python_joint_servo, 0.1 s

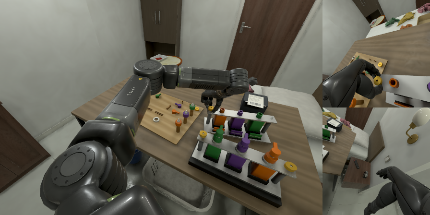R joints 15 119 16 121 108 -67 38, 366 -336 1189, 0 0 -100, 100 0 0, 96, tips 15 -12 123, 21 106 124, 4 106 125, -13 107 122, -28 104 102. L joints 98 45 -99 86 60 -99 111, 558 351 970, 0 0 -100, -31 -95 0, 23, tips 15 -26 124, 24 -64 126, 6 -64 126, -10 -41 66, -21 -39 60. Torso joints 290. Base. Head 54 37. Camera 65 69 1393, 44 65 -62, 81 -59 -4
right.servo_j([0.256, 2.076, 0.277, 2.111, 1.884, -1.176, 0.658])
right.gripper.move(0.096)
right.move_thumb(0.015, -0.012, 0.123)
right.move_index(0.021, 0.106, 0.124)
right.move_middle(0.004, 0.106, 0.125)
right.move_ring(-0.013, 0.107, 0.122)
right.move_little(-0.028, 0.104, 0.102)
left.servo_j([1.714, 0.778, -1.736, 1.495, 1.054, -1.730, 1.939])
left.gripper.move(0.023)
left.move_thumb(0.015, -0.026, 0.124)
left.move_index(0.024, -0.064, 0.126)
left.move_middle(0.006, -0.064, 0.126)
left.move_ring(-0.010, -0.041, 0.066)
left.move_little(-0.021, -0.039, 0.060)
torso.move(0.290)
base.move(0.000, 0.000, 0.000)
head.move(0.942, 0.648)

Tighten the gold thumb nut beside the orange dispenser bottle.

left.servo_j([1.716, 0.927, -1.727, 1.658, 0.979, -1.472, 1.565])
left.gripper.move(0.006)
left.move_thumb(0.016, -0.034, 0.123)
left.move_index(0.023, -0.061, 0.125)
left.move_middle(0.006, -0.061, 0.124)
left.move_ring(-0.010, -0.041, 0.063)
left.move_little(-0.021, -0.039, 0.057)
